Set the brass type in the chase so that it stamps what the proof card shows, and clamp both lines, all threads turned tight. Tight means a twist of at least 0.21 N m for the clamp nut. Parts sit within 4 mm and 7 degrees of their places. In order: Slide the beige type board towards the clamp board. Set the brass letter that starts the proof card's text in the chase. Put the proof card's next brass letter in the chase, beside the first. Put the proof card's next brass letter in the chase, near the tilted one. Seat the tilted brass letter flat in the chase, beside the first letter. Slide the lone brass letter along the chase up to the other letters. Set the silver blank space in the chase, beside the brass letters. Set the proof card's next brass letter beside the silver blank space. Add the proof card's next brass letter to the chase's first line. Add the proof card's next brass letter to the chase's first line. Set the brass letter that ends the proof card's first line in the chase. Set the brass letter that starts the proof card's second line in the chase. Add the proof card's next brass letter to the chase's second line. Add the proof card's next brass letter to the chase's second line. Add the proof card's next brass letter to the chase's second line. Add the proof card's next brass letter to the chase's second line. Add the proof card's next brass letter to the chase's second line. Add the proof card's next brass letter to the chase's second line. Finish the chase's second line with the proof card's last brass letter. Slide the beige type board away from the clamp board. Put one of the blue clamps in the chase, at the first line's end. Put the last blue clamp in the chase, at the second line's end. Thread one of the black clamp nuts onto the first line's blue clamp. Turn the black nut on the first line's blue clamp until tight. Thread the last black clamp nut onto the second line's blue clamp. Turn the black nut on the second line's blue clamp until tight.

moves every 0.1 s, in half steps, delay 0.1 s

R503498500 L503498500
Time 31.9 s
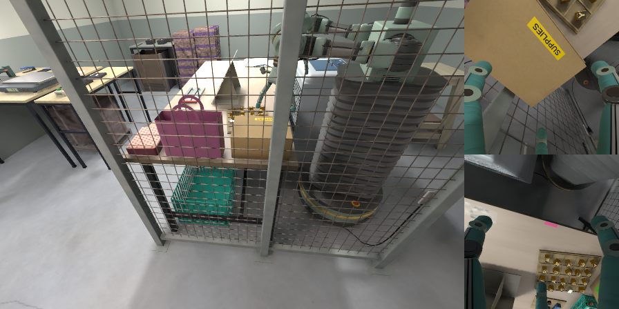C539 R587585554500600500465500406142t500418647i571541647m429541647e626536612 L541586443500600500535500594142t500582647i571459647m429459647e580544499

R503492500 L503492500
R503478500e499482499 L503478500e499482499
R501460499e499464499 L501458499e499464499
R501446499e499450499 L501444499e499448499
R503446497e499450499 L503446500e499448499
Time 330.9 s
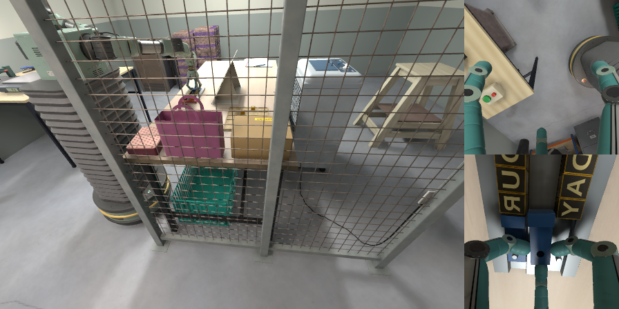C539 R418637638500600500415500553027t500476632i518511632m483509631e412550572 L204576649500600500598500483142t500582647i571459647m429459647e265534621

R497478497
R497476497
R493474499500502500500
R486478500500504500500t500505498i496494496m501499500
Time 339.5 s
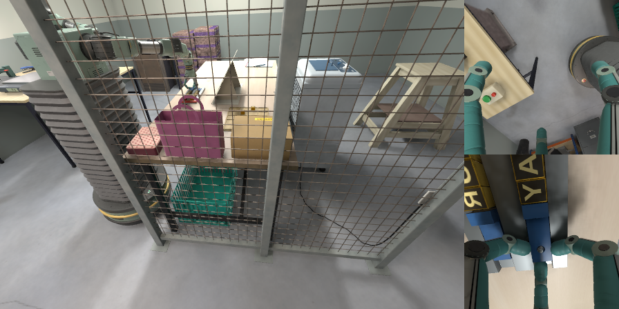C539 R413638642500600500428500570024t500476631i519510632m487506628e408552576 L204576649500600500598500483142t500582647i571459647m429459647e266534621

hold
hold
hold
R497496497t500504499i495495497m501500500
Rt500501500i498498499
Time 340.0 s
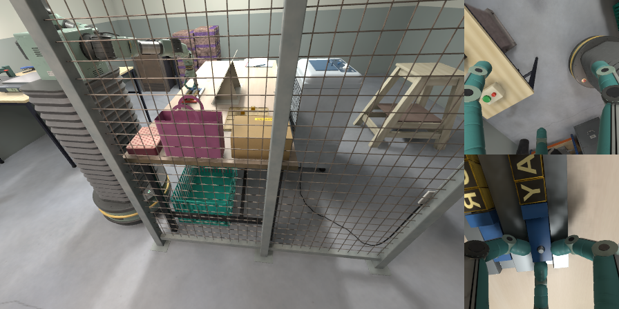C539 R413638642500600500429500570024t500476632i519510632m487506628e409552576 L204576649500600500598500483142t500582647i571459647m429459647e266534621

Rt500499500i501500500m499500500
R497496497t500498499i502501500m498501500
Rt500496499i503502500m496502500
Rt500495500i505503500m491506502
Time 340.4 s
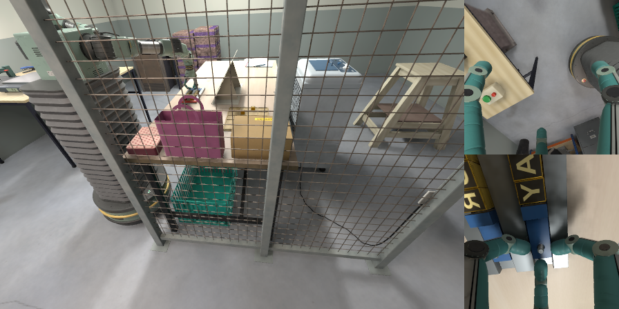C539 R413638642500600500429500571027t500474631i520511632m486507628e408552576 L204576649500600500598500483142t500582647i571459647m429459647e266534621

Rt500497501i504503500m491506503
Rm492505503
Rm495503502
hold
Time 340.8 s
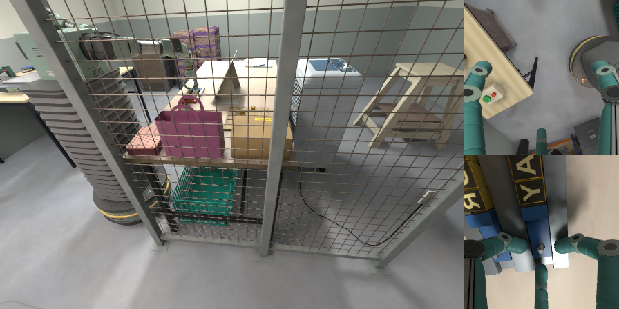C539 R413638642500600500429500571040t500470632i524513632m477513631e408552576 L204576649500600500598500483142t500582647i571459647m429459647e266534621

Rm499501501
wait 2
R497488497e494492509
R497476497t500504500i497499500m503499500
R499458496t500503499i498499499m503499499
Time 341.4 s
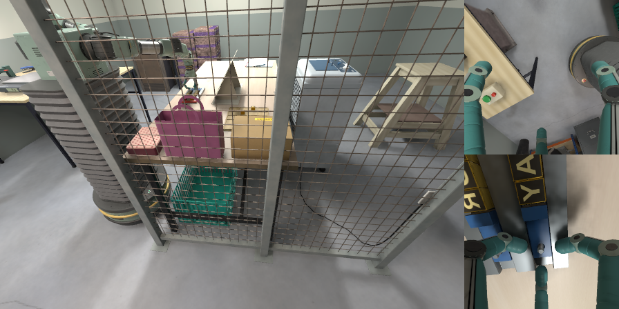C539 R413638642500600500429500571041t500471632i525514632m475514632e409550576 L204576649500600500598500483142t500582647i571459647m429459647e266534621

R501446487500496500500t500505499i495497498m505497498
R508446463500482500500t500500501i499500500m501499500
R519456432500464500500t500502500i497498499m503498499
R527474392500442500500t500499501i500500501m500500501
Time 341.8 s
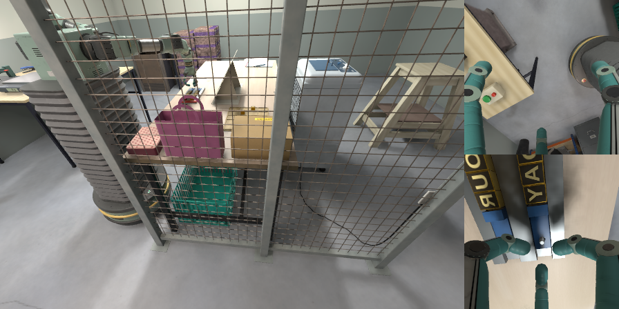C539 R413631640500600500427500568033t500475632i521512631m479512631e412546574 L204576649500600500598500483142t500582647i571459647m429459647e266534621

R530486362500424500500t500503499i496498499m504498499
R529494341500414500500t500500501i501501501m499501501
R524496334499410501500
R519496331499410501500
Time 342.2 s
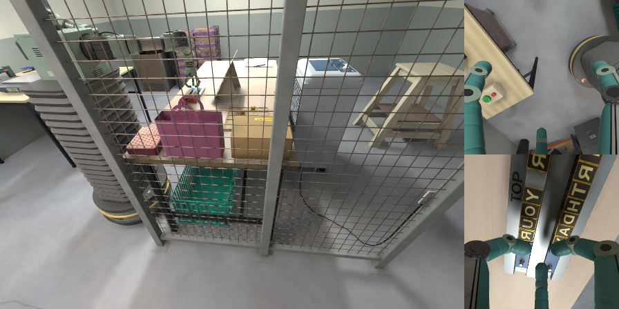C539 R419628617501600501404500529030t500476632i520512631m480511632e427540548 L204576649500600500598500483142t500582647i571459647m429459647e265534621

R517496333499410501500
R520498333500410500500i501500501
R524498334500410500500
R530498334500408500500
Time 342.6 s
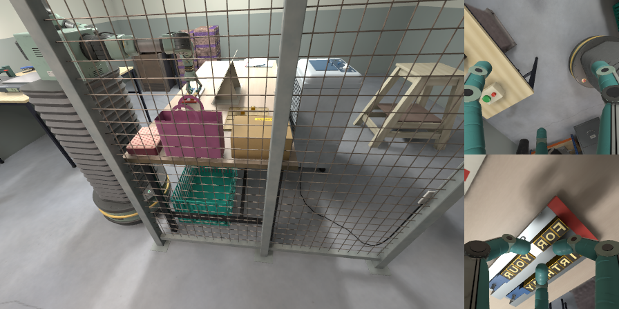C539 R424628588500600501403500477033t500475633i522512632m479512632e432540520 L204576649500600500598500483142t500582647i571459647m429459647e265534621

R538496337499408501500
R550496342497408500500
R563498346499408499500e464516356
R577502355499408499500
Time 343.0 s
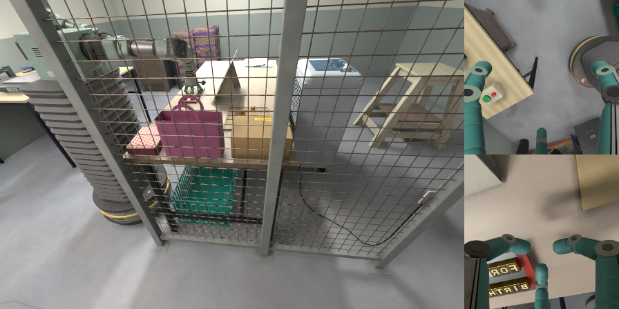C539 R431628561500600500428500431034t500475633i522512633m479512632e429542492 L204576649500600500598500483142t500582647i571459647m429459647e265534621

R590506364500410500500
R600514380500414500500
R599520398500422500500
R578518431500442500500e496498490
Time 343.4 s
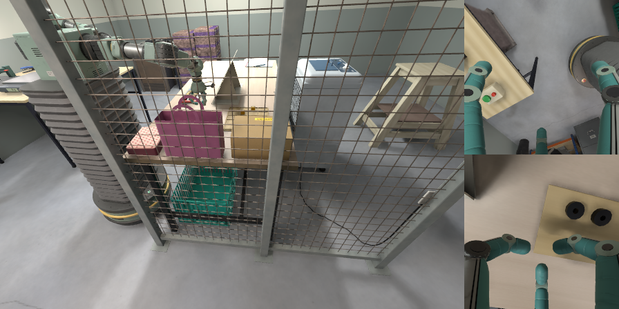C539 R447630539500600500472500404034t500475633i522512633m479512632e424542478 L204576649500600500598500483142t500582647i571459647m429459647e265534621

R550514457499462499500
R524506481
R508500491500492497500
hold
